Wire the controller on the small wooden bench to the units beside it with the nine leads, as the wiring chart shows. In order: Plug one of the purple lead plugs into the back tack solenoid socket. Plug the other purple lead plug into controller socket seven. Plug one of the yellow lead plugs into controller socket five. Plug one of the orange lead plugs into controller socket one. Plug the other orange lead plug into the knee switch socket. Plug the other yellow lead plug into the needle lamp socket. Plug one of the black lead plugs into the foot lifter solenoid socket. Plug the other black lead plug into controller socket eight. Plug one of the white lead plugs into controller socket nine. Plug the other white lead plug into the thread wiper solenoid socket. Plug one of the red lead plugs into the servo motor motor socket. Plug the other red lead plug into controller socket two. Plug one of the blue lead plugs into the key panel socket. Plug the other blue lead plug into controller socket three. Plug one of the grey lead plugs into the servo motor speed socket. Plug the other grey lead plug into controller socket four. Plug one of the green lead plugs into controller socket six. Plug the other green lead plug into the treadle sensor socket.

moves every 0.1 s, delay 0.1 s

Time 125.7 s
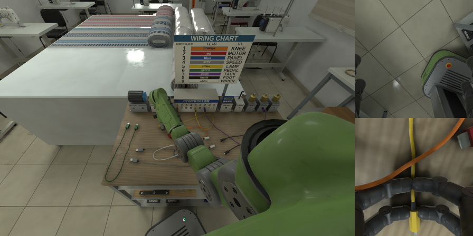C549 R479676386506600502528500404000t518493632i518505631m482511628r482488629e511618316 L358670228500600499561500579126t518574647i518426647m482426647r482574647e432629220 E470550

R501491499
R501487499
R501484499
R501483500
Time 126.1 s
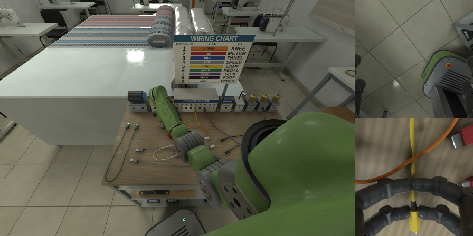C549 R479672386506600502528500404000t518493631i518505631m482511629r482489629e511617316 L358670228500600499561500579126t518574647i518426647m482426647r482574647e432629220 E470550

R500484500
R501488500
R501492499
R501496499
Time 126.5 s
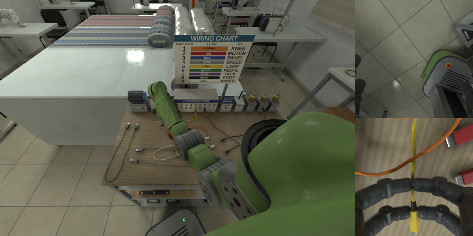C549 R479666386506600502528500404000t518493631i518505631m482511629r482489629e511614317 L358670228500600499561500579126t518574647i518426647m482426647r482574647e432629220 E470550

R501498500500500499500
hold
hold
R501498496500503501500
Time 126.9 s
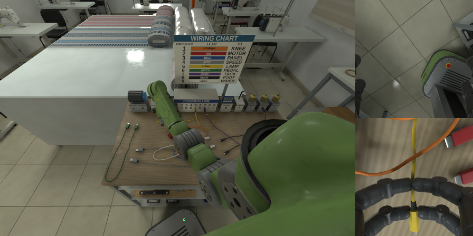C549 R479665386507600502528500404000t518493631i518505631m482511629r482489629e510613317 L358670228500600499561500579126t518574647i518426647m482426647r482574647e432629220 E470550

R502495492500508501500
R504491487500514500500
R505488483500520500500
R506486479499526501500
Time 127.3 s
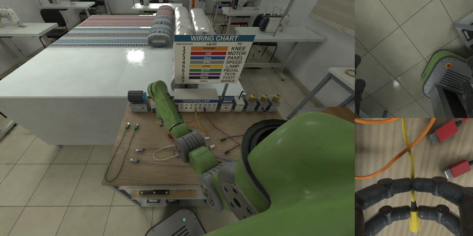C549 R480663382507600501512500401000t518493631i518505631m482511629r482489629e511614315 L358670228500600499561500579126t518574647i518426647m482426647r482574647e432629220 E470550

R506485476499529501500
R507485476500530501500
R507486477500531501500
R508488481499531501500
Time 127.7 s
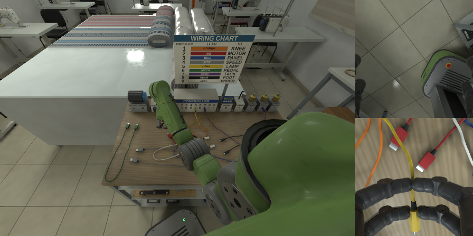C549 R482656372504600499469501405000t518493631i518505631m482511629r482489629e514616308 L358670228500600499561500579126t518574647i518426647m482426647r482574647e431629221 E470550

R510492485499530501500
R512495489500530501500
R513497492500531501500
R513497493500531500500
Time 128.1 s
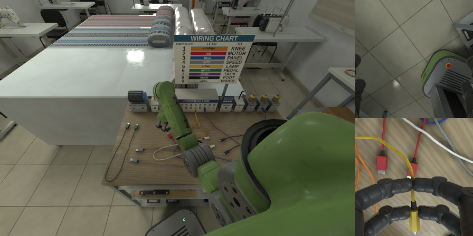C549 R486653366501600499430500429000t518493631i518505631m482511629r482489629e518617303 L358670228500600499561500579126t518574647i518426647m482426647r482574647e431629221 E470550

R512498493500530500500
R512498494500530501500
R512498494500530501500
R511498495501527500500
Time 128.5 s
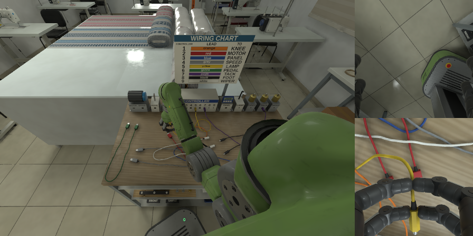C549 R491652364499600499405499469000t518493631i518505631m482511629r482489629e522617299 L358670228500600499561500579126t518574647i518426647m482426647r482574647e431629221 E470550

R509498496501523500500
R506498498500516500500
R504499499500510500500
hold
